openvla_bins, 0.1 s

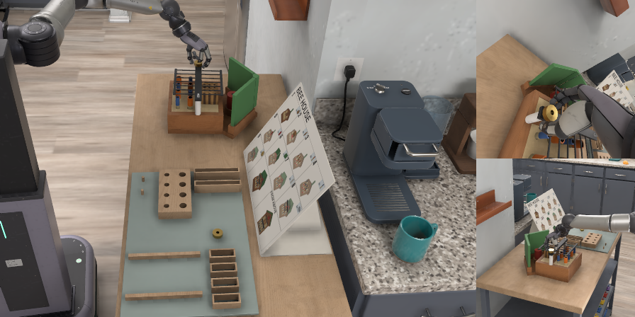R -136 -326 1788, -6 76 65, 94 26 -21, 34, tips 12 16 104, 20 63 105, 5 63 105, -8 34 53. Base. Camera 1897, 6 -76 -65

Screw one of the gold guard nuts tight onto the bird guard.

128 128 128 129 118 120 107 128 128 128 128 128 128 128 128 128 128 128 128 128 128 128
